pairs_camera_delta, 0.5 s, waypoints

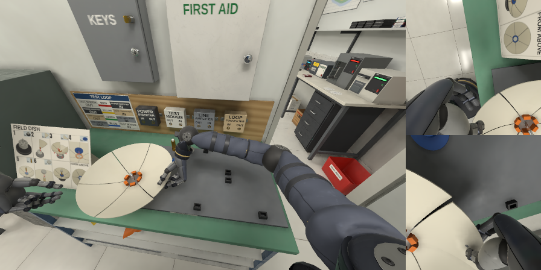R -162 190 535, -77 61 -17, 45 72 54, 0, tips 15 40 124, 23 54 125, 6 52 125, -10 43 56, -22 41 51. L -484 185 446, 81 22 54, 45 -83 -34, 26, tips 15 -26 125, 23 -68 126, 7 -67 125, -10 -40 66, -21 -39 60. Base. Camera 1468, 0 -79 -61

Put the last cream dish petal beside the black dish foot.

R: position x=-2 y=+0 z=+1 rotation rx=+0.1 ry=+0.0 rz=+0.1 grip=+6 thumb thumb_x=+0 thumb_y=-5 thumb_z=+0 index index_x=+0 index_y=+5 index_z=+0 middle middle_x=+0 middle_y=+5 middle_z=+0 ring ring_x=+0 ring_y=-1 ring_z=+0 little little_x=+1 little_y=-1 little_z=+1 | L: position x=-1 y=+0 z=+1 grip=+1 index index_x=-1 index_y=+1 index_z=+0 middle middle_x=+0 middle_y=+0 middle_z=+0 ring ring_x=+0 ring_y=+0 ring_z=+0 little little_x=+1 little_y=+0 little_z=-1 | base forward=+0 left=+0 turn_left=+0.0
